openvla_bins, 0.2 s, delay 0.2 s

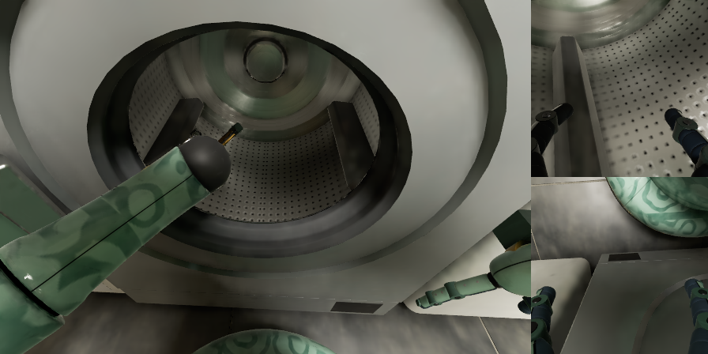R 207 124 235, 0 70 71, -100 -3 3, 83, tips 0 -50 96, 0 49 97. L -100 -50 444, -15 -21 97, 61 75 26, 62, tips 0 36 97, 0 -36 97. Head 3 46. Camera 654, 0 -70 -72

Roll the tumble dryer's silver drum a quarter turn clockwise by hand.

128 128 128 128 128 128 255 128 128 128 128 128 128 115 121 138 146 109 126 189 128 128 128 128 128 128 128 128
